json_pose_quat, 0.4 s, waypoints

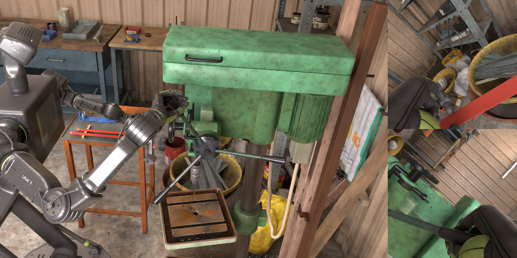R 595 -133 1329, 82 58 -2, -57 81 -14, 0, tips 17 55 119, 19 61 126, 4 41 120, -11 45 119, -28 49 109. L 333 453 824, 11 12 -99, -69 -71 -16, 7, tips 17 -31 107, 19 -61 108, 6 -45 63, -10 -43 56, -22 -42 51. Base. Camera 634 -1088 1864, -1 84 -54, 100 4 4
{"right": {"position": [0.595, -0.133, 1.329], "rotation": [0.680, -0.265, 0.664, 0.163], "gripper": 0.000, "thumb": [0.017, 0.055, 0.119], "index": [0.019, 0.061, 0.126], "middle": [0.004, 0.041, 0.120], "ring": [-0.011, 0.045, 0.119], "little": [-0.028, 0.049, 0.109]}, "left": {"position": [0.333, 0.453, 0.824], "rotation": [0.074, -0.924, 0.374, -0.028], "gripper": 0.007, "thumb": [0.017, -0.031, 0.107], "index": [0.019, -0.061, 0.108], "middle": [0.006, -0.045, 0.063], "ring": [-0.010, -0.043, 0.056], "little": [-0.022, -0.042, 0.051]}, "base": [0.000, 0.000, 0.000]}

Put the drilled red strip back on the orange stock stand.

{"right": {"position": [0.596, -0.136, 1.327], "rotation": [0.685, -0.264, 0.659, 0.164], "thumb": [0.022, 0.072, 0.108], "index": [0.020, 0.037, 0.116], "middle": [0.005, 0.038, 0.118], "ring": [-0.012, 0.044, 0.118], "little": [-0.027, 0.050, 0.109]}, "left": {"position": [0.242, 0.539, 0.827], "rotation": [0.076, -0.978, 0.195, -0.004], "gripper": 0.000, "thumb": [0.017, -0.035, 0.104], "index": [0.020, -0.053, 0.104]}}
